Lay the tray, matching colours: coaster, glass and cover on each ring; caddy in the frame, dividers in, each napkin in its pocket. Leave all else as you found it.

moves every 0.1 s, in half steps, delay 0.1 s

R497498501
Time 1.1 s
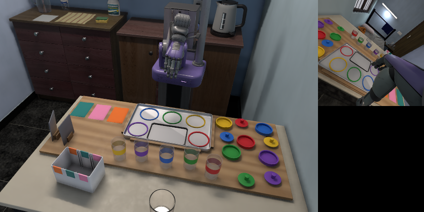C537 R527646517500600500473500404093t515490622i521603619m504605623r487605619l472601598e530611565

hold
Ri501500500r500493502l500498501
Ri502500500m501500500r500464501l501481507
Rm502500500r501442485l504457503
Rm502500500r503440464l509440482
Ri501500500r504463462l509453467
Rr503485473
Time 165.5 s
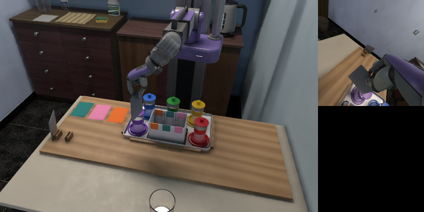C537 R490641457499600492402500518000t517542621i523558622m507554623r492528565l484531556e525595485

R608512530498498499500
R600514530496498499500
R588514528496498499500
R573514523
R559514518t498514494r500501498
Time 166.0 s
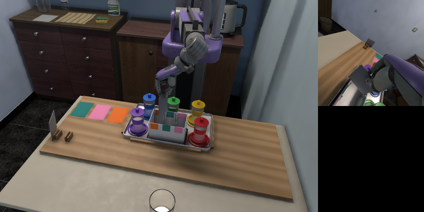C537 R515644464498599489401500516000t517542621i523558622m507554623r492528565l484531556e545598494

R546516514
R528516510
R513512506
R503506503
hold
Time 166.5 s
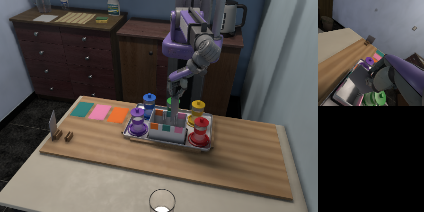C537 R524648466499599489401501516000t516542621i523558622m507554623r493528564l484531556e551601496

hold
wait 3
R495498502
hold
hold
hold
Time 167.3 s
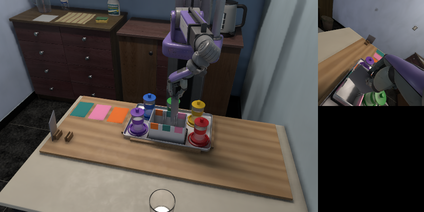C537 R524649466499599489401501516000t516542621i523558622m507554623r493528564l484531556e550601496

R499498502499498502500
R501500503501490504500
R503504503502480505500
R505506504504474508500
R504506501504474508500
R501508503502484505500
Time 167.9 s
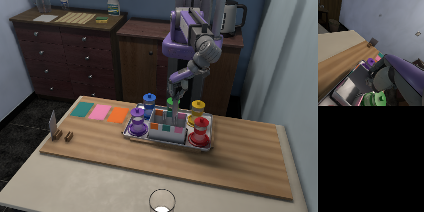C537 R524650466496599491400496502000t516542621i523558622m507554623r493528564l484531556e552604499

R499508502
R499506504
R499504504503500499500
R497504501507500498500
R496504494509500499500t497514493i499495499m498489494l500500501
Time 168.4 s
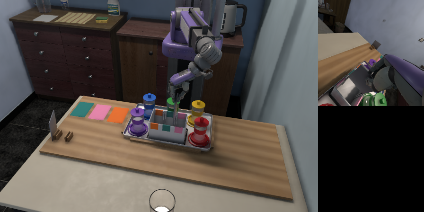C537 R525652466495600493400495497000t516542621i523558622m507554623r493528564l484531556e553605499

R497506490510500497500
R496506492510500497500
R496508492509500499500
R496508494507500498500
R497510497
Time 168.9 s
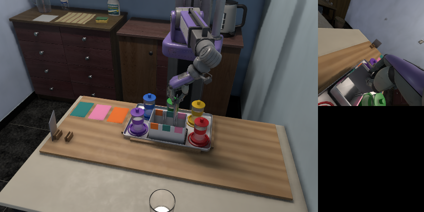C537 R524654464496600501400496497000t515542621i523558622m505554623r493528564l483531556e552606493

R498510499
R499510502
R499506502
hold
hold
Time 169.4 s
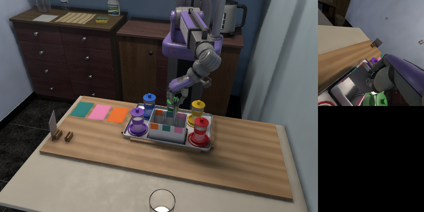C537 R524656464497600502400497497000t515542621i523558622m505554622r493528564l483531556e551608493

R497518501
R497538503
R499554504
R499560502
R499558502
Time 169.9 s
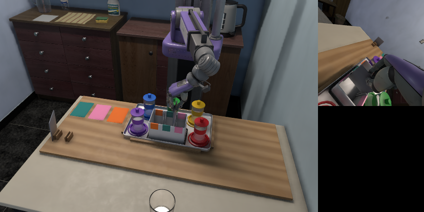C537 R524664464497600502400497497000t515542621i523558622m505554622r493528564l483531556e551616493

R497554501t497513494m500489494
R497542503
R499530504
R499514502
R499504502
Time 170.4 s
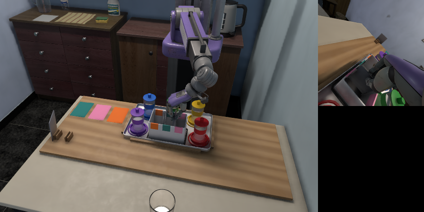C537 R524675464497600502400497497000t516541621i523558622m507554622r493528564l483531556e551624493

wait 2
R499500502t498507498i500498500m499495498
R499498502t499500500i499500500m499500500r500500501l500500501
Rt500499500i500501500m500501500r500500501l500500501
R497498501i500501500r500500499l500500499
Rt500499500m501501500r500500499l500500499
Ri500502500
Rt499495500i501508501m500505500r500500501l500500501
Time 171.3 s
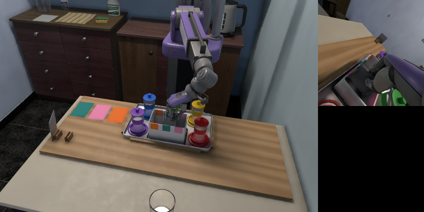C537 R524675464497600502400497497004t516539622i523560622m508556623r493528564l483531556e551623493

R499494502t499488500i501512501m500511500r499501505l500500506
R499480502t499490500i500508500m499510500r499501506l500500510
R493464502t500494500m499506500l500500506
R470456502r499502507l500501507
R441456501i500499500r500502506l500501506
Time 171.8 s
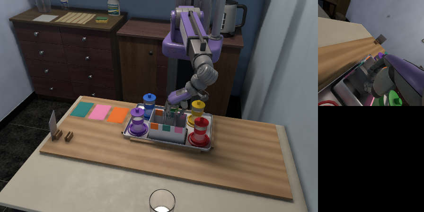C537 R522669464497600502400497497025t515529622i523570623m507567623r492530573l482531564e550619493

R413466500499498502500i500498500r500501503l500501506
R397478499r500501502l500501502
R388484500499496504500i500498500l500501502
R388488500
R386490501
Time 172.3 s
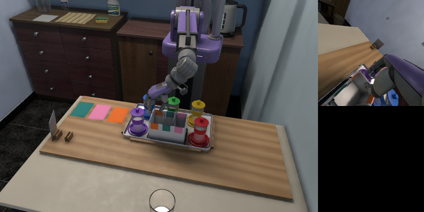C537 R497664463496600502400496495024t515528622i523568623m507567623r491532578l482532570e529614493

R388490500499498502500
R386490499499496504500
R388492500
R386494499499498504500
R386498499
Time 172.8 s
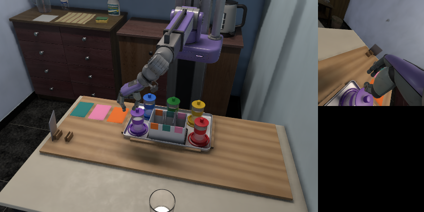C537 R469662463495600501400495493024t515528622i523567623m507567623r491532578l482532570e506613492

R388500500499498502500
R386502499497496501500
R389504498497496503500
R388506500
R390508500499498504500
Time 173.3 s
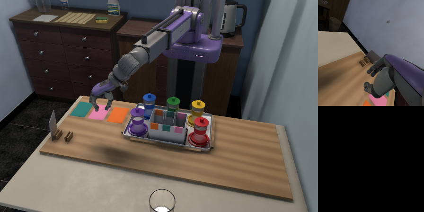C537 R440663462494600500401494490024t515528622i523567623m507567623r491532578l482532570e482614491

R388508500
R389510498499498502500
R389512498499498502500
R393514497499498504500
R397512499497498503500
